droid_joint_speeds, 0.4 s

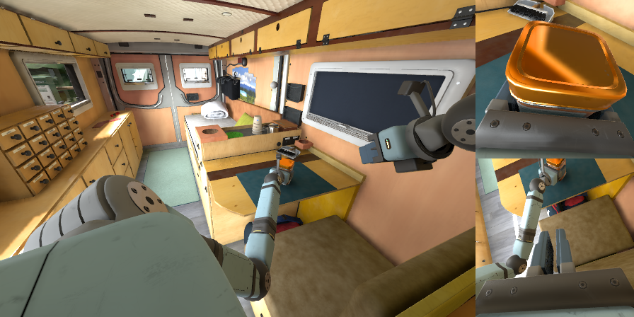R joints 80 -3 -62 92 -118 72 20, 532 234 395, 29 71 -64, 93 -37 0, 9. L joints 32 0 44 79 12 -30 146, 721 650 62, 86 45 -22, 46 -89 0, 73. Torso joints 197. Camera 112 80 565, 43 77 -47, 87 -49 0

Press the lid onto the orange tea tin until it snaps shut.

[0.00, 0.00, 0.00, 0.00, 0.00, 0.00, 0.00, 0.90, -0.01, 0.00, 0.00, -0.02, 0.02, 0.02, -0.01, 0.00, 0.000]
